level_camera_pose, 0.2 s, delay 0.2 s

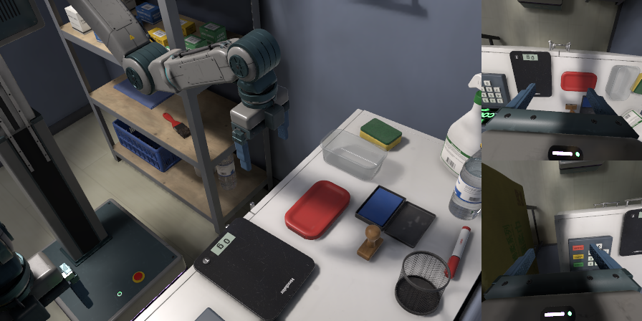R -339 563 260, 0 100 0, 67 0 74, 110. L -11 564 614, 2 100 0, 69 -1 72, 102. Camera 796, -7 69 72, 99 11 0
R415641315500600500567500574110 L497641403502600500569499572102

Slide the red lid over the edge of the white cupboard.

L506642402522597493583485553091
